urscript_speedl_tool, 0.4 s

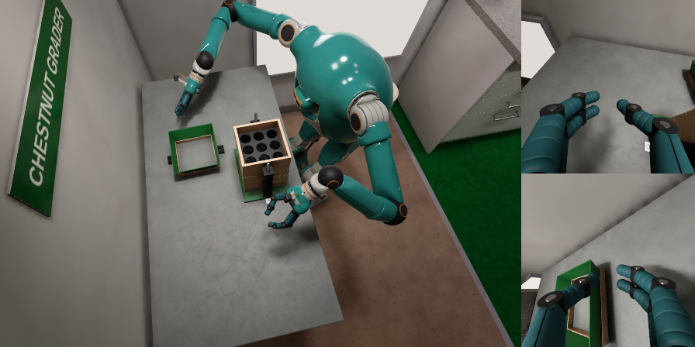R -342 1025 836, -50 59 -63, -16 65 74, 24, tips 0 -21 145, 12 20 147, -12 20 147. L 37 934 332, -71 64 -29, -39 -1 92, 24, tips 0 21 145, 12 -20 146, -12 -20 147. Base. Camera 1114, 0 88 47, 100 0 0

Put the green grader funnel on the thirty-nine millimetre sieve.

speedl(in_tool([-0.115, -0.087, -0.001, 0.05, -0.03, -0.01]), a=5) # right
rq_move(207) # right
set_thumb([0.000, 0.000, 0.000]) # right
set_index([0.000, 0.000, 0.000]) # right
set_middle([0.000, 0.000, 0.000]) # right
speedl(in_tool([0.000, 0.000, 0.000, 0.00, 0.00, 0.00]), a=5) # left
rq_move(207) # left
set_thumb([0.000, 0.000, 0.000]) # left
set_index([0.000, 0.000, 0.000]) # left
set_middle([0.000, 0.000, 0.000]) # left
set_base([0.000, 0.000, 0.000])
